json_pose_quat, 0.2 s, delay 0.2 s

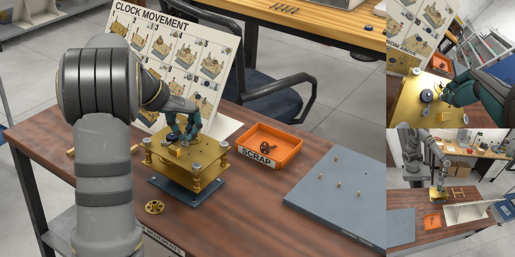R 457 222 132, 5 -4 -100, 82 -57 6, 0, tips 12 33 104, 20 45 105, 6 46 106. Base. Camera -143 -296 702, 63 52 -57, 63 -78 -1
{"arm": {"position": [0.457, 0.222, 0.132], "rotation": [0.028, 0.887, 0.460, 0.013], "gripper": 0.000, "thumb": [0.012, 0.033, 0.104], "index": [0.020, 0.045, 0.105], "middle": [0.006, 0.046, 0.106]}, "base": [0.000, 0.000, 0.000]}

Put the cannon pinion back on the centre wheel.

{"arm": {"position": [0.457, 0.222, 0.130], "thumb": [0.013, 0.037, 0.103], "index": [0.019, 0.042, 0.104], "middle": [0.006, 0.045, 0.105]}}
